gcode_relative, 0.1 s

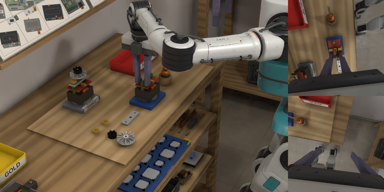R 355 -153 205, 0 0 -100, 0 -100 0, 128. L 488 262 106, 0 0 -100, -100 4 0, 26. Base. Camera -198 1517 955, 40 -74 -54, -89 -46 -3

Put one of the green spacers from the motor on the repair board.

G4 P0
